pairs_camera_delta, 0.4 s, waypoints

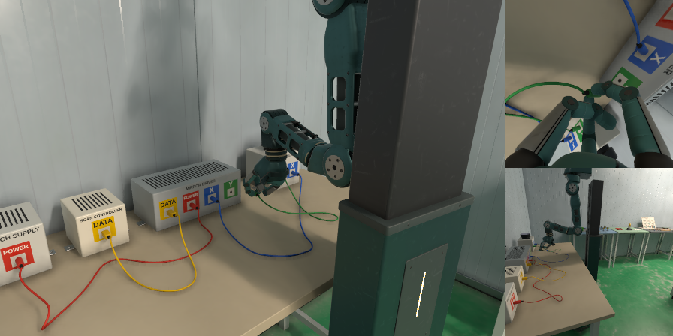R 13 78 1087, -36 64 68, -54 -74 41, 21, tips 0 29 106, 11 7 149, -12 7 149. Base. Camera 1324, 0 -94 -33

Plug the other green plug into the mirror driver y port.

position x=-25 y=+13 z=-1 grip=-15 thumb thumb_x=+0 thumb_y=+0 thumb_z=+0 index index_x=-19 index_y=-11 index_z=-13 middle middle_x=+19 middle_y=-11 middle_z=-13 | base forward=+0 left=+0 turn_left=+0.0
